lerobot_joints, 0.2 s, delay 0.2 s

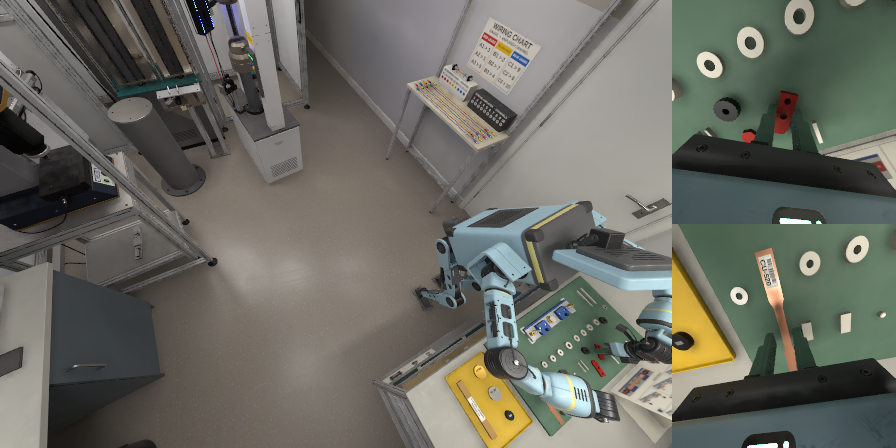R joints 126 49 -94 95 92 -88 -133, 554 -284 868, 1 0 -100, 2 100 0, 24. L joints 131 20 -106 84 -80 78 25, 565 87 845, 0 0 -100, 59 80 0, 22. Torso joints 336. Base. Camera 24 -1031 1997, -42 26 -87, 46 89 5
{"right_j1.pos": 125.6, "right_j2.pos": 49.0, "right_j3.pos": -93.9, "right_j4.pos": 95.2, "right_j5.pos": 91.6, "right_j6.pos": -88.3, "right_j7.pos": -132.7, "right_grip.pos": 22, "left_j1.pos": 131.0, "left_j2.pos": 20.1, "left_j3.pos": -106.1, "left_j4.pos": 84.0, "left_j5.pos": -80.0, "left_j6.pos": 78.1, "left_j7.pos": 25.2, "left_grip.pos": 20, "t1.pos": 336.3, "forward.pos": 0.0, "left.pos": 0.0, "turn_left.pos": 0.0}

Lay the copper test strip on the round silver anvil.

{"right_j1.pos": 123.3, "right_j2.pos": 49.0, "right_j3.pos": -94.2, "right_j4.pos": 94.9, "right_j5.pos": 90.4, "right_j6.pos": -86.3, "right_j7.pos": -132.9, "right_grip.pos": 22, "left_j1.pos": 131.0, "left_j2.pos": 20.1, "left_j3.pos": -106.1, "left_j4.pos": 84.0, "left_j5.pos": -80.0, "left_j6.pos": 78.1, "left_j7.pos": 25.1, "left_grip.pos": 0, "t1.pos": 336.3, "forward.pos": 0.0, "left.pos": 0.0, "turn_left.pos": 0.0}
